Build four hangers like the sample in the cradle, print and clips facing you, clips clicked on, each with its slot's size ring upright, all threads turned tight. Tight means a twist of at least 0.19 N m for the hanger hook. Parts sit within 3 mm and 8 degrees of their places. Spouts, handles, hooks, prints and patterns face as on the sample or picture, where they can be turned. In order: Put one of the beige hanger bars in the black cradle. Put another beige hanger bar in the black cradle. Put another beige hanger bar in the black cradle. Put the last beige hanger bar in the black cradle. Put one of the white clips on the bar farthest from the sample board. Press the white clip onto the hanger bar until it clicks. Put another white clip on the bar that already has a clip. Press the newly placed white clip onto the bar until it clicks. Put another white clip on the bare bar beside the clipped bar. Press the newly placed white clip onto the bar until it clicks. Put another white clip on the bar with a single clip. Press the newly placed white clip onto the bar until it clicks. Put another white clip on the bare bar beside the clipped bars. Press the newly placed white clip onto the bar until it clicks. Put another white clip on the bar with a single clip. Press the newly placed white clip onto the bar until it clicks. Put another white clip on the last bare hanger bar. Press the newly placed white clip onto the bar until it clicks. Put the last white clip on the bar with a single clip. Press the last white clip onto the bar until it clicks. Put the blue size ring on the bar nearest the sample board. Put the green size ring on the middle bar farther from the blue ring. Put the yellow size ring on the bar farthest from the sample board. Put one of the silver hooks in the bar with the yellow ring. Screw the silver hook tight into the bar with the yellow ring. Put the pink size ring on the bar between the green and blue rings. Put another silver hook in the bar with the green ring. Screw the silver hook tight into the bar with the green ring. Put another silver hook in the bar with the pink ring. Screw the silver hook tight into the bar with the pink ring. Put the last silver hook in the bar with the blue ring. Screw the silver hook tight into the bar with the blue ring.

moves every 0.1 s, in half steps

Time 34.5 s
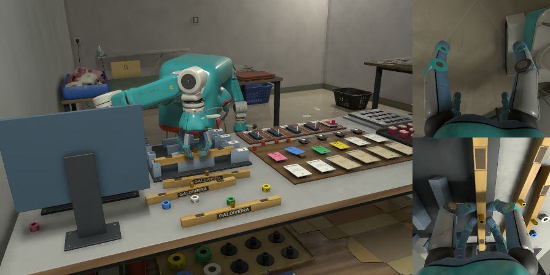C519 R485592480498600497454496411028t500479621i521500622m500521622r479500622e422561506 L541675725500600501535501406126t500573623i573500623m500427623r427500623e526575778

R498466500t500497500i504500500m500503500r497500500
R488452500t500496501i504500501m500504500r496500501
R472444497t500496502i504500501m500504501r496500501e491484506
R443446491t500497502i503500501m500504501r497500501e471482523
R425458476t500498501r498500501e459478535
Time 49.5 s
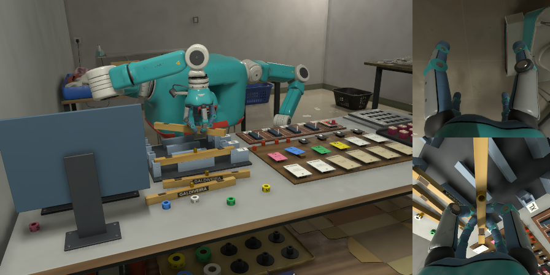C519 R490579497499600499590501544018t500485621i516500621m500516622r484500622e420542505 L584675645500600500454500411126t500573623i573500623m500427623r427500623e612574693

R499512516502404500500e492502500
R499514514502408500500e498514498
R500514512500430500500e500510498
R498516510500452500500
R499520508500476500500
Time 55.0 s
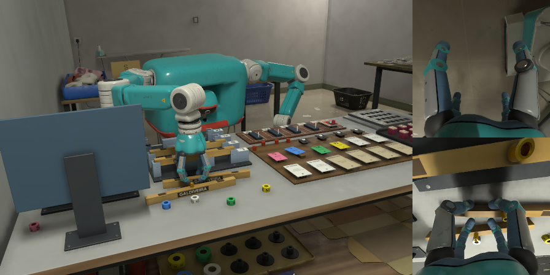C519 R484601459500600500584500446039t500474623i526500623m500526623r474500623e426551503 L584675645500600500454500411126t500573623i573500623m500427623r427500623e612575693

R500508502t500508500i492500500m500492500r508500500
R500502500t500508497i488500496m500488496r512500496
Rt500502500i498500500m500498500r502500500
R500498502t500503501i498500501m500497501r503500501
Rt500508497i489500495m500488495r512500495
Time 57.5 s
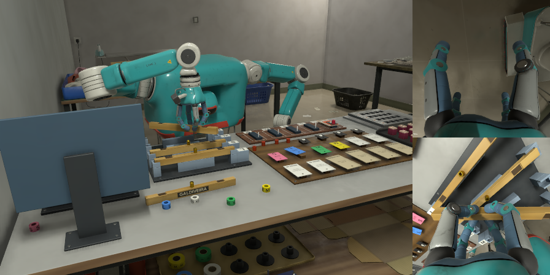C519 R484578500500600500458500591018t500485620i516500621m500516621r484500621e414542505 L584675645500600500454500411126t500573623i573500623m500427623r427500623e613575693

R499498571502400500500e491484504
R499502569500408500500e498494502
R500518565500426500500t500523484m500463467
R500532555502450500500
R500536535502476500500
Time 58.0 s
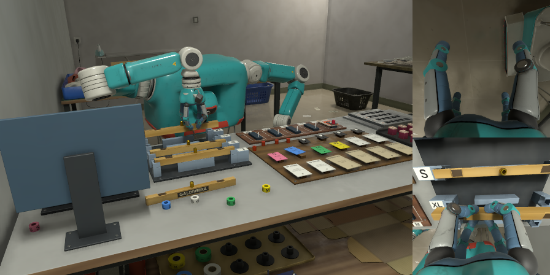C519 R484582517500600500411500546018t500485620i516500621m500516621r484500621e413542505 L584675645500600500454500411126t500573623i573500623m500427623r427500623e612575693

R499534514500492500500
R499522504
hold
R500500500
R500498500
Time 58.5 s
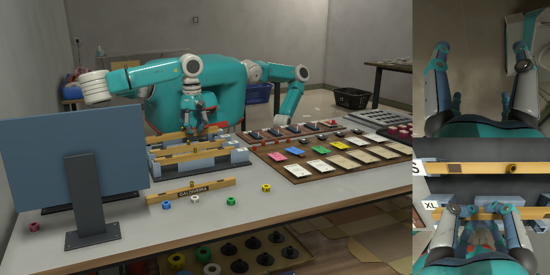C519 R484587517500600500410500544018t500485620i516500621m500516621r484500621e413545505 L584675645500600500454500411126t500573623i573500623m500427623r427500623e612575693

hold
hold
R498504500502500502500
R496514499
R498520500502500502500
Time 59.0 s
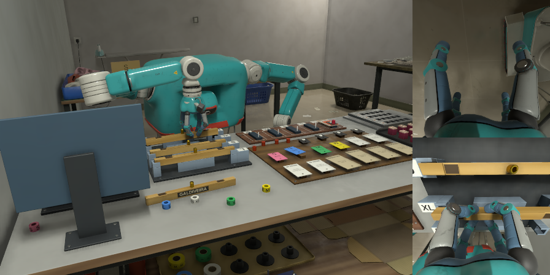C519 R483589517499600501410498544018t500485620i516500621m500516621r484500621e413546505 L584675645500600500454500411126t500573623i573500623m500427623r427500623e612575693

R500518500
R500514502
R500508500
R500502500i464501469m500463466r536501467
Ri464501469r537501467
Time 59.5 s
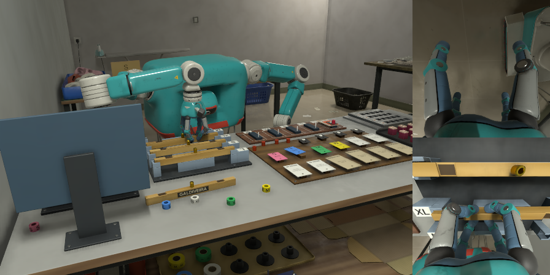C519 R484592517498600501410498544017t500485620i516500621m500516621r484500621e413548505 L584675645500600500454500411126t500573623i573500623m500427623r427500623e612575693

hold
Ri464501469r536501467
Rt500517490i471501479m500469477r530501478
R500498500t500506497i489501494m500488494r512501494
Rt500499500i501500500m500501500r499500500
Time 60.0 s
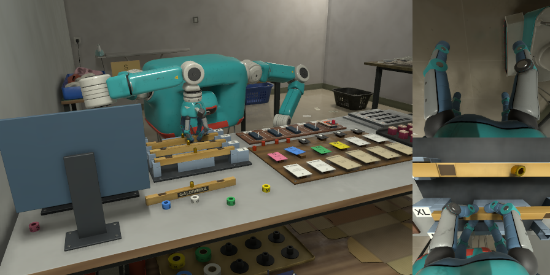C519 R484592517498600501410498544018t500484621i516500621m500516621r484500621e413548504 L584675645500600500454500411126t500573623i573500623m500427623r427500623e612575693

R500500502t500498500i502500500m500502500r498500500
Rt500498500i503500500m500503500r497500500
Rt500497500i503500500m500503500r497500500
R500496502i503500500m500503500r497500500
R500482502i503500500m500503500r497500500
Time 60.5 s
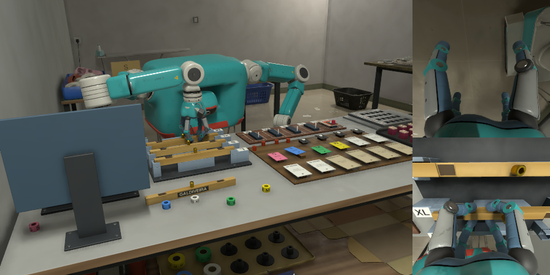C519 R484593517498600501410498545027t500480621i520500621m500520622r480500622e413548504 L584675645500600500454500411126t500573623i573500623m500427623r427500623e612575693

R498462500t500498500m500504500r496500500
R499444494t500496501i503500501m500504501r496500501
R501436482500508500500t500496501i504500501m500504501r496500501
R508452447498526500500t500496501i504500501m500503501r497500501
R511474410498546500500t500497501i503500501e506488501
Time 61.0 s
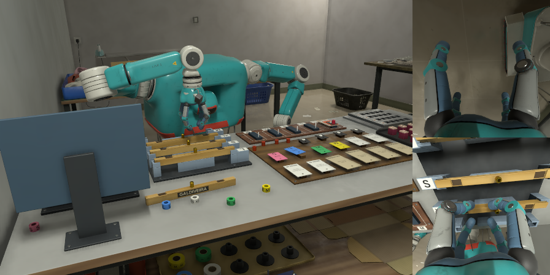C519 R485580509499600501417498556037t500475622i525500622m500525623r475500623e414543505 L584675645500600500454500411126t500573623i573500623m500427623r427500623e612575693

R513494385500566500500e514494499
R515502377498580500500i501500501e525500497
R515506375498586500500e538502495
R516506373498590500500m500501500
R515506377498586500500
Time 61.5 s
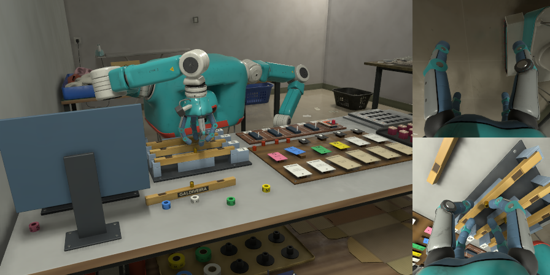C519 R489581476500600502477498597039t500474623i527500623m500526623r474500623e423542504 L584675645500600500454500411126t500573623i573500623m500427623r427500623e612575694

R514506383498582502500
R513508401496568499500
R513512421496552499500
R513512433498542500500
R512520447498534500500
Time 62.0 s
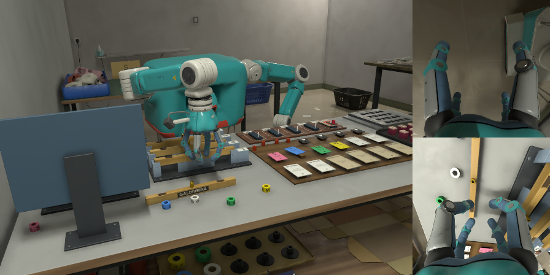C519 R493585453500600502530498595040t500474623i527500623m500527623r474500623e443543506 L584675645500600500454500411126t500573623i573500623m500427623r427500623e612575694

R509538465498524500500
R504544478498516502500
R504530491
R502514498
hold
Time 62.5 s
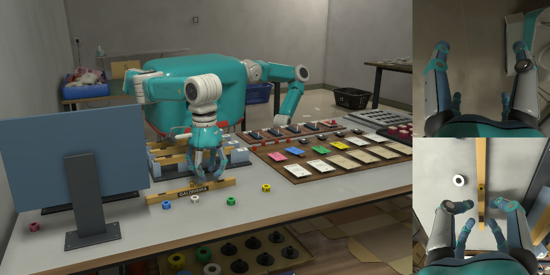C519 R494593449500600501539499592040t500474623i527500623m500527623r474500623e452547508 L584675645500600500454500411126t500573623i573500623m500427623r427500623e612575694

hold
hold
hold
hold
R498516500500500498500
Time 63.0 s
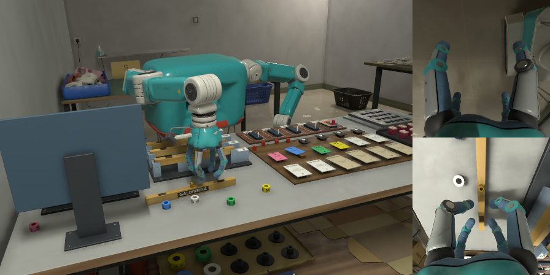C519 R494593449500600501539499592040t500474623i527500623m500527623r474500623e452547508 L584675645500600500454500411126t500573623i573500623m500427623r427500623e612575694

R498536500
R498540502
R500530502t500503500i496500500m500497500r503500500
R500516502t500510500i489500500m500490500r510500500
Rt500508497i488500495m500488496r511500496
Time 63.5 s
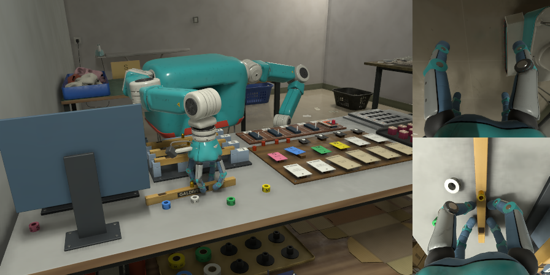C519 R494602449501600501539499592028t500480623i521500623m500521623r479500623e450552506 L584675645500600500454500411126t500573623i573500623m500427623r427500623e612575694

Rt500501500i497500500m500498500r501500500
Rt500500501i499500500m500498500r502500500
Rt500513495i482500492m500483492r517500492
Rt500525485i466500476m500467477r533500477
R500494500t500529479i462500466m500462467r538500467
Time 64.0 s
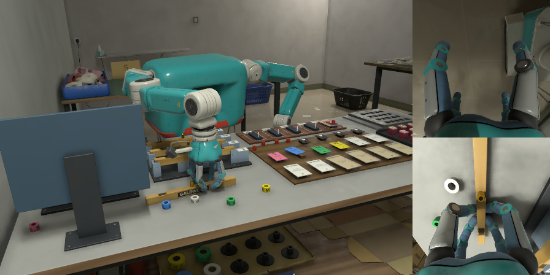C519 R494602449501600501539499592019t500484621i516500622m500516621r484500621e450552506 L584675645500600500454500411126t500573623i573500623m500427623r427500623e612575694

R500482500t500526481i463500468m500464469r537500469
R500466502
R497444506500510500500
R494426511500524500500i463500467m500463468r537500468
R490414521500548500500e470454496
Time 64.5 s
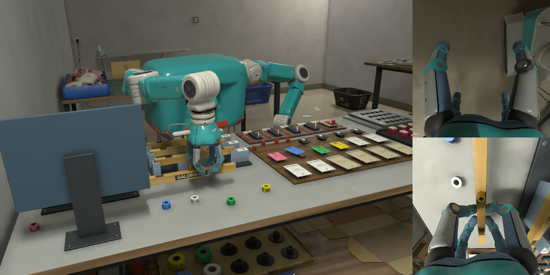C519 R493589450501600501550499587018t500485621i516500621m500516621r484500621e449547507 L584675645500600500454500411126t500573623i573500623m500427623r427500623e612575694

R484414534500572500500e446454494
R477436549500582502500e427470490
R472458560500580500500e414484490
R471476568500582500500e413474498
R467486579502592500500e411460508
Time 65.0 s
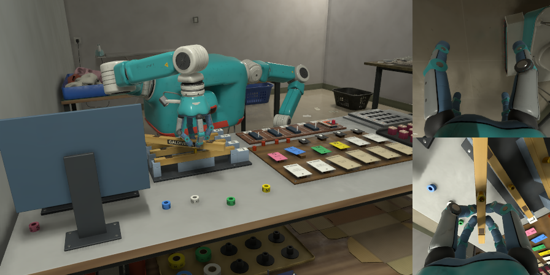C519 R487576465500600499595500530018t500485621i516500621m500516621r484500621e430538505 L584675645500600500454500411126t500573623i573500623m500427623r427500623e612575694

R463496589502598500500e412468512
R460500592502602498500e416478515
R460498592502604498500e423480518
R462496593502604500500e435478520
R462498593500604500500
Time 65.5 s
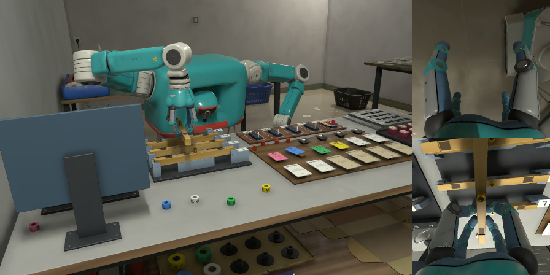C519 R476576489500600500580500440018t500485621i516500621m500516621r484500621e408531509 L584675645500600500454500411126t500573623i573500623m500427623r427500623e612575693

R462498593500604500500
R462496593502604500500
R462496593502602500500
R461498590500602500500
R461500590500602498500
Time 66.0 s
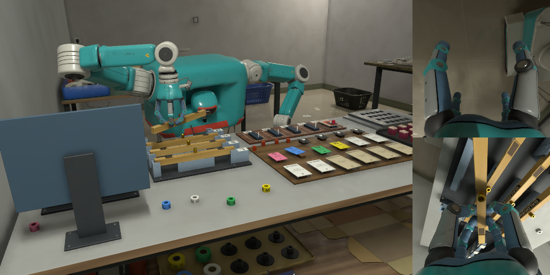C519 R467577511499600499508499400018t500485621i516500621m500516621r484500621e395527516 L584675645500600500454500411126t500573623i573500623m500427623r427500623e612575693

R463508587500590498500
R468526575500568500500
R475540556502544500500
R488542530502520500500
R496532511
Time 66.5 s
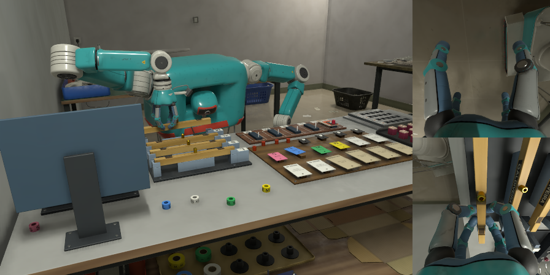C519 R459584528499600499456499410018t500485621i516500621m500516621r484500621e388527520 L584675645500600500454500411126t500573623i573500623m500427623r427500623e612575693

R500516502t500524483i463501467m500463467r537501468
R500504500i463501467r537501468
Ri463501467r537501468
Ri463501467r537501468
Ri463501467r537501468
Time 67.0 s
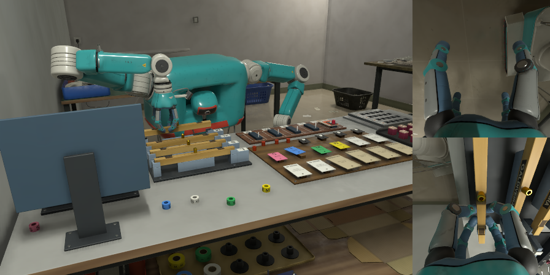C519 R459587528499600500456499410018t500485621i516500621m500516621r484500621e388528519 L584675645500600500454500411126t500573623i573500623m500427623r427500623e612575693

Ri463501467r537501468
R500500500i463502467r537502468
R500508500498502498500i463502467r537502468
R500516500i463502467r537502468
R500518500498502500500i463502467r537502468
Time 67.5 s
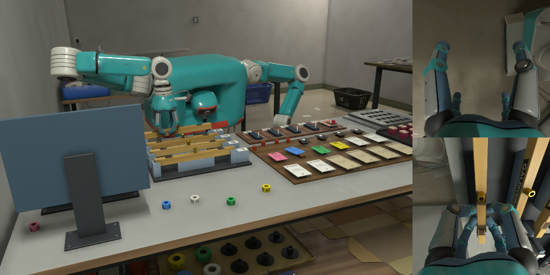C519 R459589528500600499455499411018t500485621i516500621m500516621r484500621e388529519 L584675645500600500454500411126t500573623i573500623m500427623r427500623e612575693

R500516500498500500500i463502466r537502467
R500512502i463502466r537502467
R500508502i463502467r537502467
Ri463502467m499463466r537502467
Ri463502467r537502467
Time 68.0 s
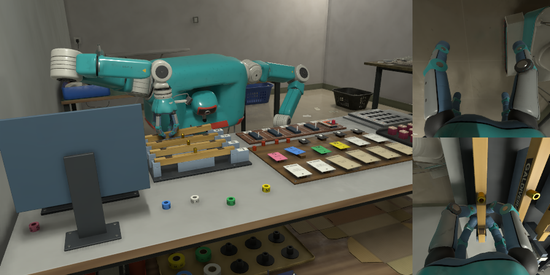C519 R459592528501600498455499411018t500485621i516500621m500516621r484500621e388530519 L584675645500600500454500411126t500573623i573500623m500427623r427500623e612575693

Ri463502467r538502467
Ri463502467r538502467
R500498500i463502467m499463466r538502466
R500486500i463502467m499463466r538502466
R500476502499500504500i463502467m499463466r538502467
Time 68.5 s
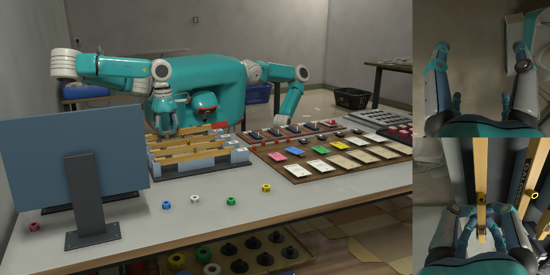C519 R459590527500600498455499411018t500485621i516500621m500516621r484500621e387529519 L584675645500600500454500411126t500573623i573500623m500427623r427500623e612575693

R502474502499500506500i463502466m499463466r537502467
R502482502499500508500i463502466m499463466r537502466
Ri463502466m499463466r538502466
Rt500524484i463502467m499463466r538502467
Ri463502466m499463466r537502466
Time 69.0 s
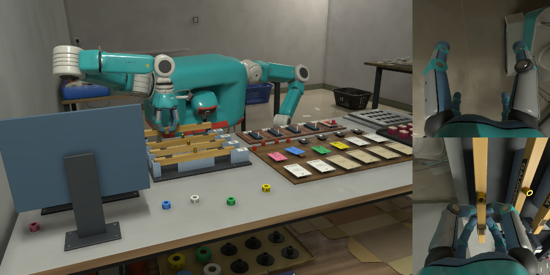C519 R459587528496600498455496411018t500485621i516500621m500516621r484500621e390528518 L584675645500600500454500411126t500573623i573500623m500427623r427500623e612575693

Ri463502466m499463466r537502466
R500500500i463502466m499463466r538502466
R498508500499500496500i463502466m499463466r538502466
R498514502i463502466m499463466r537502467
R498516502499500496500i463502466m499463466r537502467
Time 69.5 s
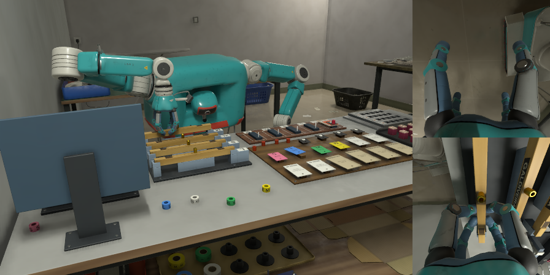C519 R459590528498600497455496411018t500485621i516500621m500516621r484500621e389529518 L584675645500600500454500411126t500573623i573500623m500427623r427500623e612575693

R500514500t500523484i463502466m499463466r538502466
R500510500i463502466m499463465r538502466
R500506502i463502467m499463465r538502466
Ri463503467m499463466r537503467
Ri463503467m499463466r537503467
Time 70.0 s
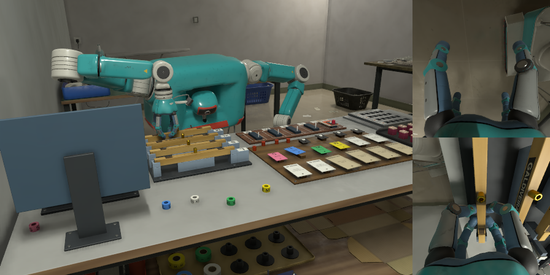C519 R459592528499600497455497411018t500485621i515500621m500516621r484500621e388530518 L584675645500600500454500411126t500573623i573500623m500427623r427500623e612575693

Ri463503467m499463466r537503467
Ri463503467m499463466r537503467
R502498500t500515492i474502483m499474482r526502483
R502500500t500503499i495500498m500495498r505500498
Rt500499500i501500500m500501500r499500500
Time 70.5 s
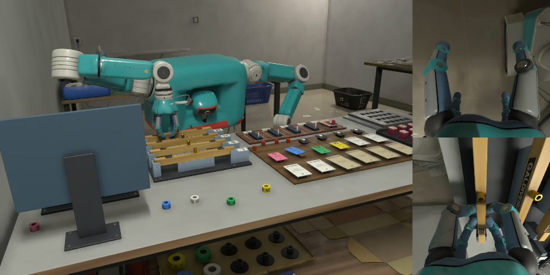C519 R459592528499600497455496411020t500483622i516500622m500517622r483500621e389530518 L584675645500600500454500411126t500573623i573500623m500427623r427500623e612575693

Rt500498500i502500500m500503500r497500500
Rt500497500i503500500m500503500r497500500
Rt500497500i503500500m500503500r497500500
R500492502t500497500i503500500m500503500r497500500
R500480502i503500500
